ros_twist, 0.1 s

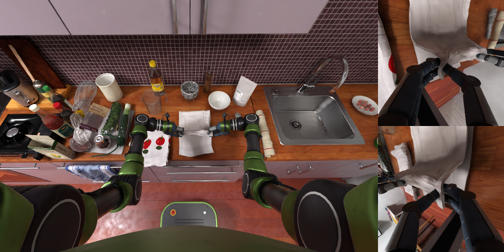R 536 -125 981, 8 59 -80, 6 -81 -59, 0, tips 0 -7 146, 12 3 148, -12 4 147. L 535 47 982, 8 -59 -81, -6 -81 58, 0, tips 0 8 146, 12 -2 147, -12 -4 147. Base. Head 0 60. Camera 101 0 1828, 50 0 -87, 0 -100 0

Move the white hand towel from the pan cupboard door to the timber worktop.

right_twist: {linear: {x: -0.058, y: -0.005, z: -0.062}, angular: {x: -0.08, y: 0.17, z: 0.00}}
right_gripper: {position: 0.000}
right_thumb: {thumb_x: 0.000, thumb_y: 0.000, thumb_z: 0.000}
right_index: {index_x: 0.000, index_y: 0.000, index_z: 0.000}
right_middle: {middle_x: 0.000, middle_y: 0.000, middle_z: 0.000}
left_twist: {linear: {x: -0.048, y: 0.000, z: -0.057}, angular: {x: -0.01, y: 0.16, z: 0.00}}
left_gripper: {position: 0.000}
left_thumb: {thumb_x: 0.000, thumb_y: 0.000, thumb_z: 0.000}
left_index: {index_x: 0.000, index_y: 0.000, index_z: 0.000}
left_middle: {middle_x: 0.000, middle_y: 0.000, middle_z: 0.000}
cmd_vel: {linear: {x: 0.000, y: 0.000}, angular: {z: 0.00}}
head: {pan: 0.00, tilt: 0.00}
